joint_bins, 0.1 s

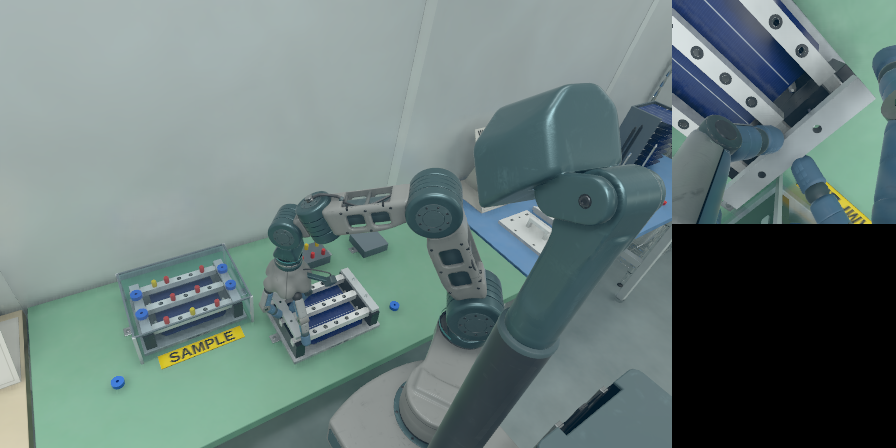R joints 58 -105 24 99 1 57 -43, 423 144 100, 0 -1 -100, 2 100 -1, 17, tips 0 -14 157, 97 0 155, 0 22 157, -97 0 156. Torso joints 550. Base. Camera -150 453 921, 62 -45 -64, -52 -85 10

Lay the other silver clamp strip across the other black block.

127 128 130 129 129 126 128 4 128 128 128 128 128 128 128 128 128 128 128 128 128 128 128 128
